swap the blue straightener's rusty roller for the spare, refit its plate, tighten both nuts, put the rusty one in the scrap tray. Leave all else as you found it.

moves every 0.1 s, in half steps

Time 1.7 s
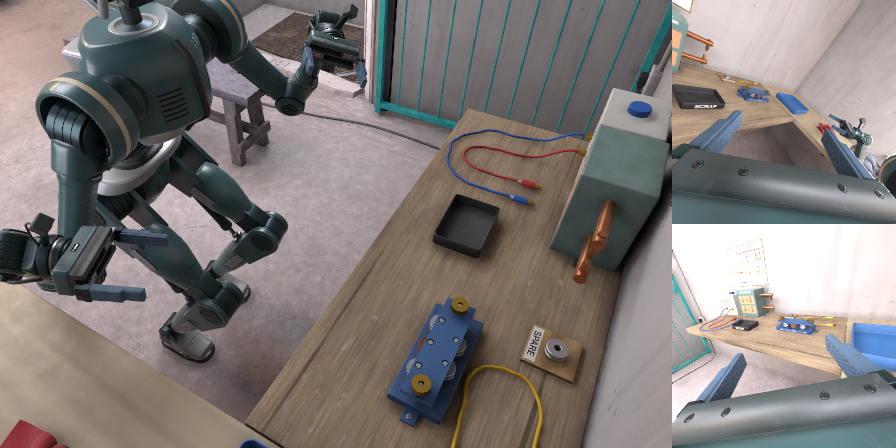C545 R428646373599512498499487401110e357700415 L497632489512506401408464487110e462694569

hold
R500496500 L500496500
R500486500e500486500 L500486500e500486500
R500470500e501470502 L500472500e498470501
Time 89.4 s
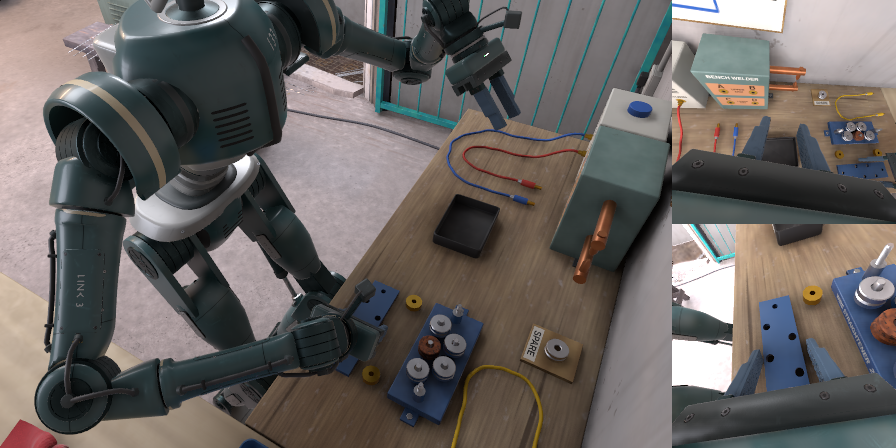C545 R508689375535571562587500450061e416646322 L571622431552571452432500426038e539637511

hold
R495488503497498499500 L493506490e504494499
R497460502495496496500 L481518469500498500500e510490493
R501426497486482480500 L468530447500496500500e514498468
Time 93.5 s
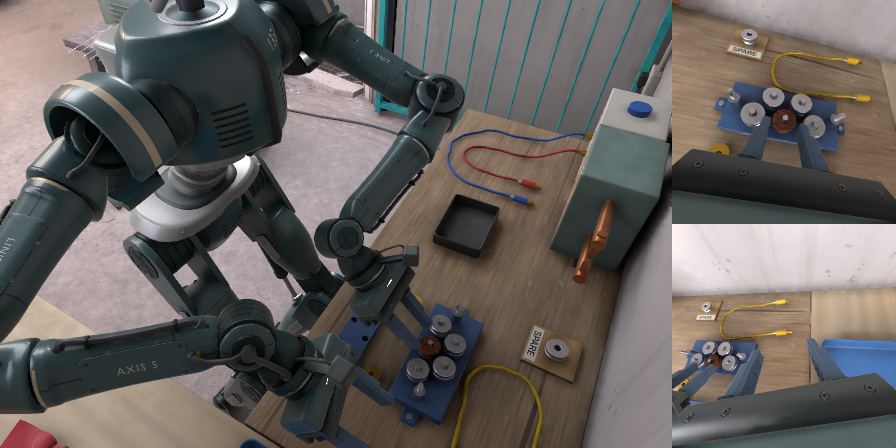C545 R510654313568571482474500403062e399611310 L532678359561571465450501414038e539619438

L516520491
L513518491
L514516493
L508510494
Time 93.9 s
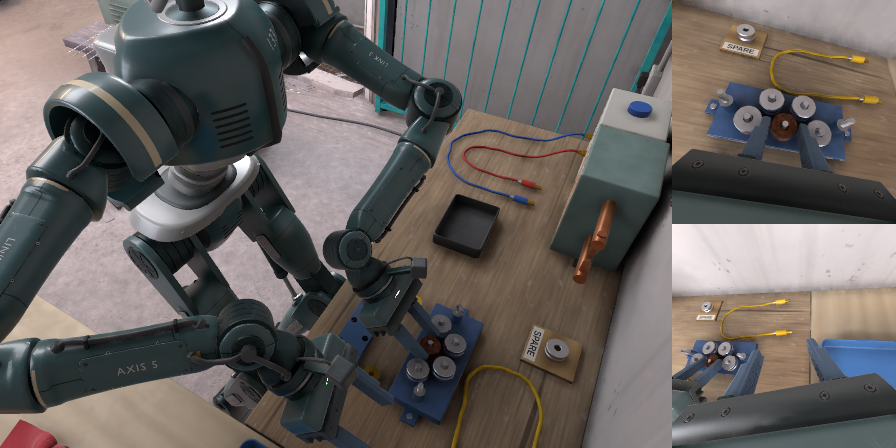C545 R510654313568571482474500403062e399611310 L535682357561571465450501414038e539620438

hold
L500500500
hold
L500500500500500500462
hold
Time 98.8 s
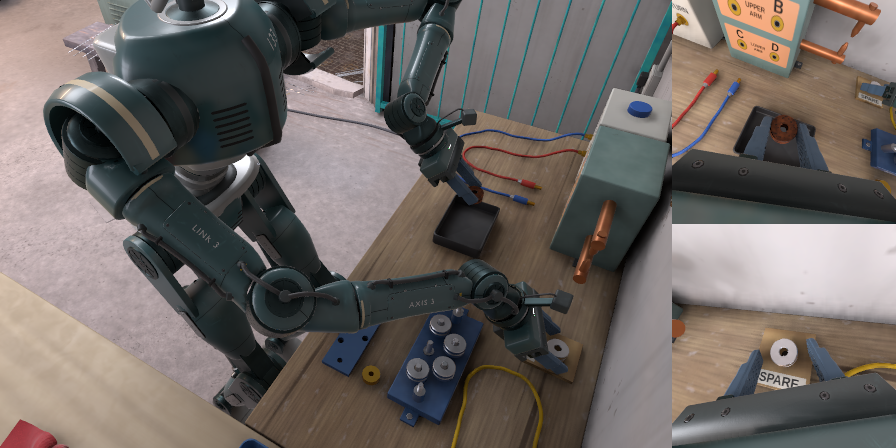C545 R588687359570571490486500401062e478634347 L565665432567571476466501406036e549604513

hold
hold
R502500499500500500460
R502500499500500500460
R500498500500500500460
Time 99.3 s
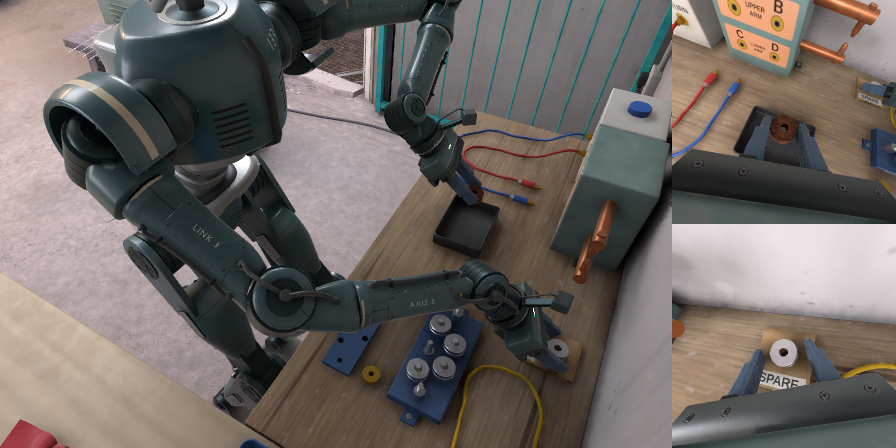C545 R588687359570571490486500401051e478634347 L565665432567571476466501406036e549604513

R500498500500500500460
R500500500500500500460
R500500500500500500464
hold
hold
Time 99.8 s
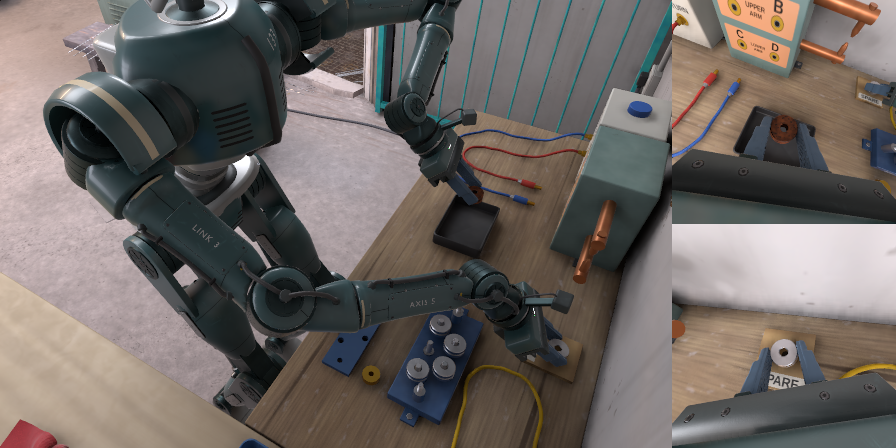C545 R588687359570571490486500401035e478634347 L565665432567571476466501406036e549604513

R500482500500502500500
R500452500500504500500
R492422498500508500500
R473408499500514500500
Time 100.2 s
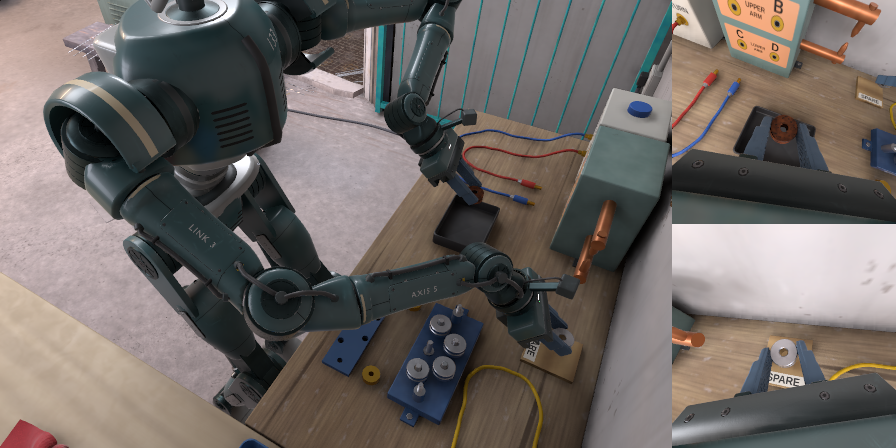C545 R587676358569571487482500402035e478631344 L565665432567571476466501406036e549604513

R443424498500520500500
R411460501500520500500
R387492502501520502500
R380504503501520502500
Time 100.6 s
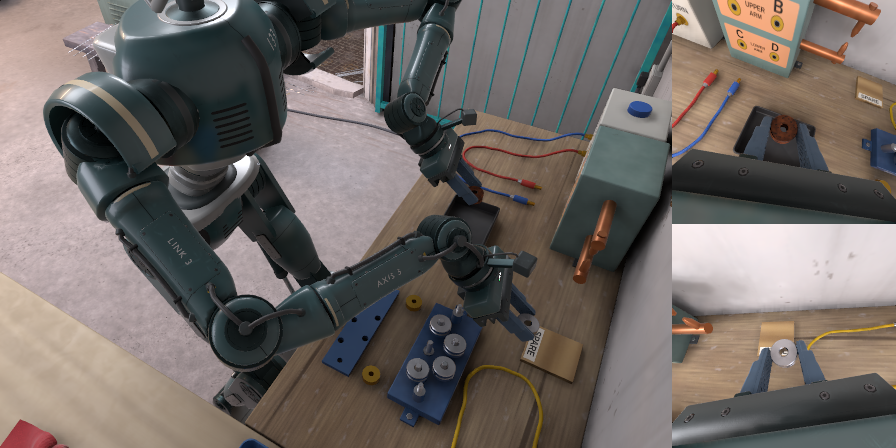C545 R568668359567571478468500405035e469632334 L565665431567571476466501406036e549604513

R380504503500518500500
R379506504500518500500
R380506503500518500500
R383506503500518500500e440526480
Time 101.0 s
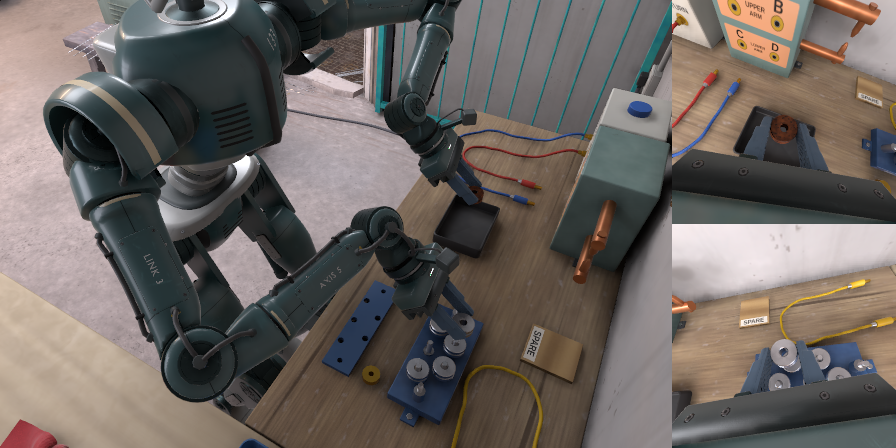C545 R543669359564571469456500410035e455636326 L565665432567571476466500406036e549604513

R405514503498516501500
R438528502500510500500
R468530500500506500500
hold
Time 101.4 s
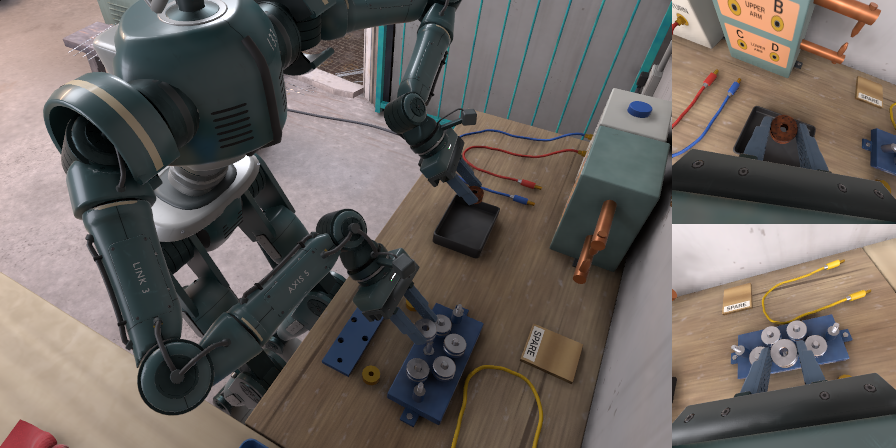C545 R532673360562570465450500413035e447641324 L565665432567571476466501406036e549604513

hold
hold
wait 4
R511506495
R521512488
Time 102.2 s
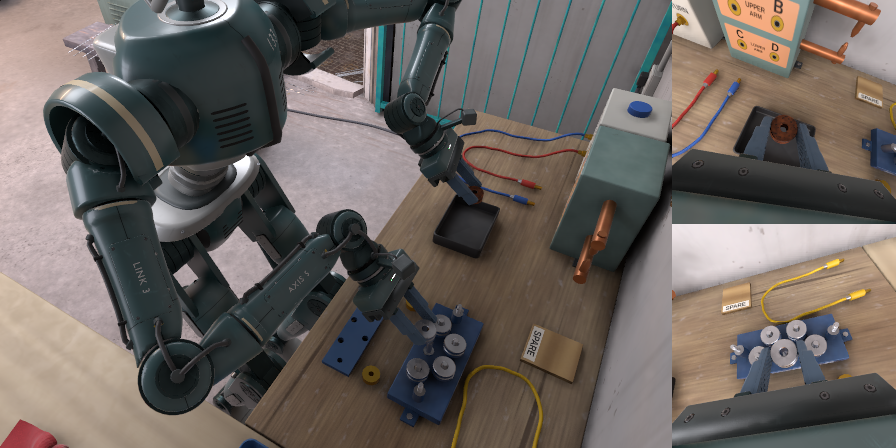C545 R532674359561571465450500413035e447641324 L565665432567571476466501406036e549604513

R518514490
R507510495
R498512501
R498514501
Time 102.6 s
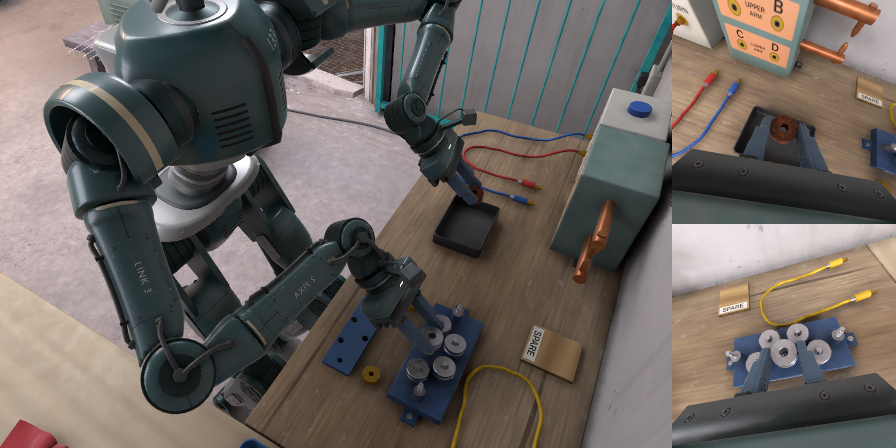C545 R535676358561571465450500413035e447641325 L565665432567571476466501406036e549604513

R500518500
R500520500
R498522501
R498520501
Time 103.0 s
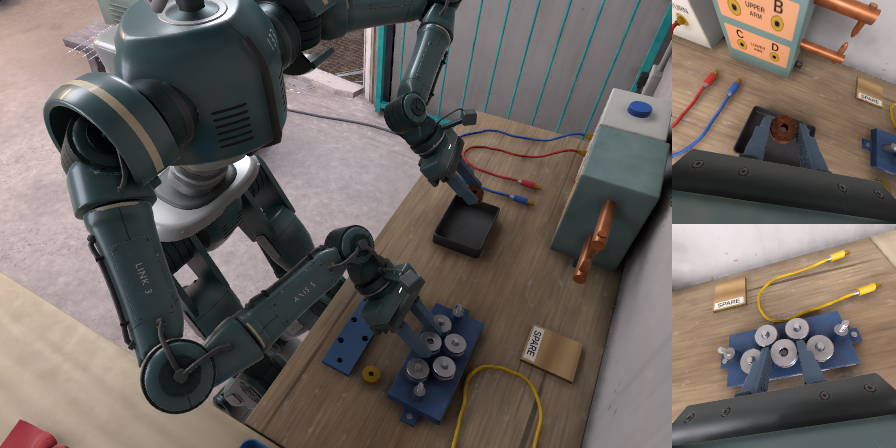C545 R535680358561571465450500413035e446643326 L565665432567571476466501406036e549604513

R500516500
R500512500
R500506500
hold
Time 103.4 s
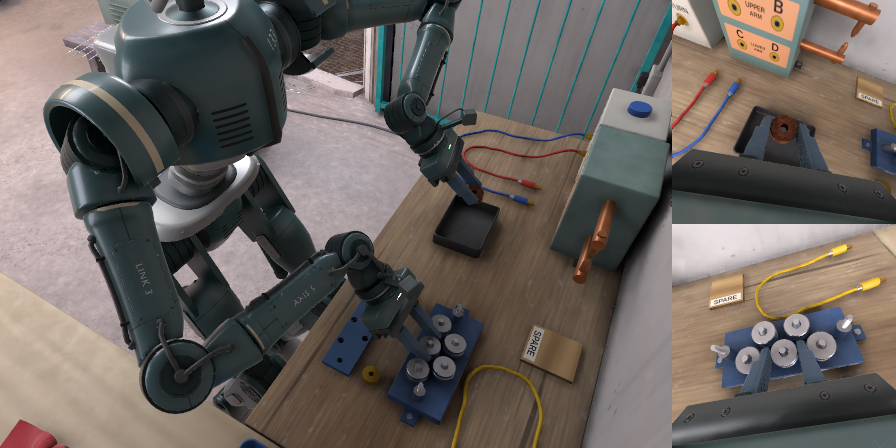C545 R535683358562570465450500413035e446644326 L565665432567571476466501406036e549604513

hold
R500502500501500502510
hold
R497490502
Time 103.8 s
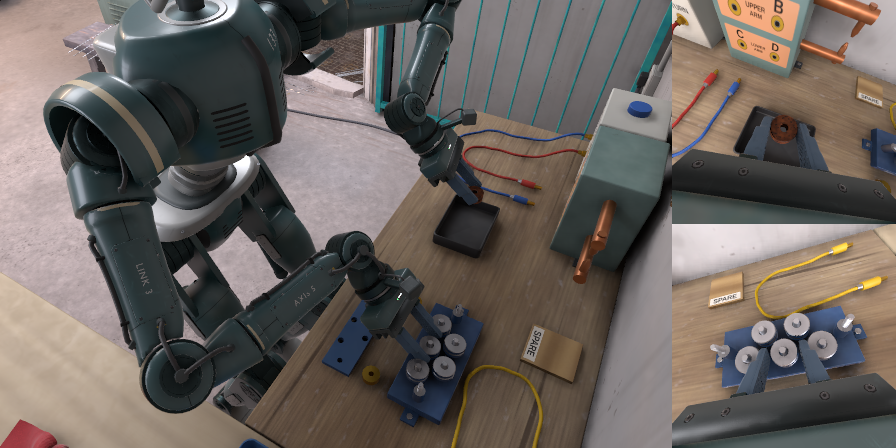C545 R535683358561571465450500413041e446644326 L565665432567571476466501406036e549604513

R489474505
R484456509502502499500
R481446511505506497496
R477438513519516489500
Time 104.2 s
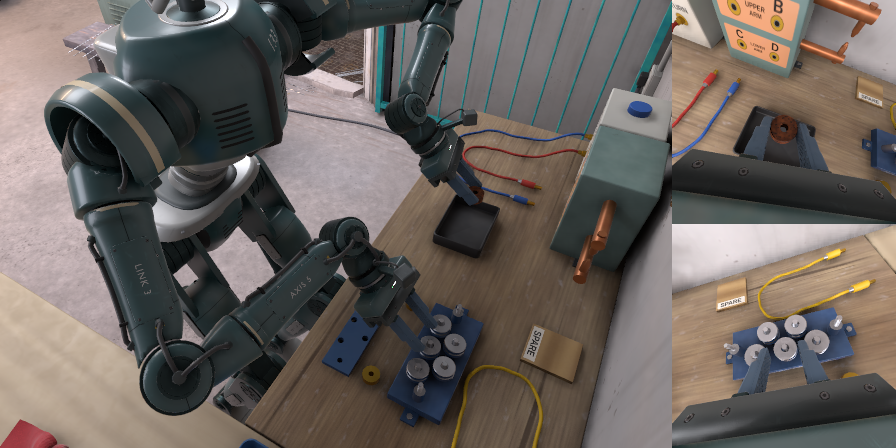C545 R532677360560572465449502414039e446642325 L565665431567571476466501406036e549604513

R470446516540532484500
R472464512560548481500
R480478509573558479500
R482486505578564480500
